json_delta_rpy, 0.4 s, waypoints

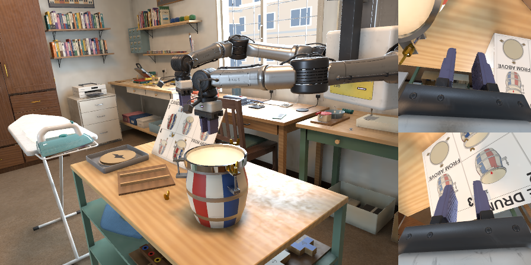R 641 -350 287, 0 0 -100, 1 -100 0, 28. L 635 -47 245, -1 0 -100, 35 -94 0, 28. Base. Camera 948 904 536, -26 -92 -29, -95 29 -7

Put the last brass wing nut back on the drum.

{"right": {"position": {"x": 0.3, "y": -0.6, "z": 0.3}}, "left": {"position": {"x": 0.3, "y": -0.8, "z": 0.1}}, "base": {"forward": 25.6, "left": -63.1, "turn_left": 10.4}}
